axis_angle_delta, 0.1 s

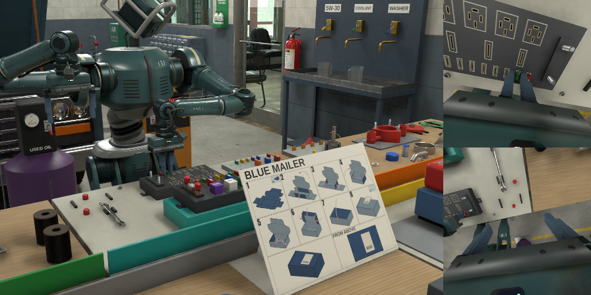R 336 -338 1125, 1 0 -100, -2 -100 0, 110. L 337 -42 900, 1 0 -100, -2 -100 0, 14. Base. Camera 1672 -718 1431, -79 53 -29, 56 83 0

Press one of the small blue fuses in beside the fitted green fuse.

right position: 0.0 0.0 0.0
left position: 0.0 0.9 1.6; rotation: 0.42 -0.91 -0.03 0.1
base: 0.0 0.0 0.0
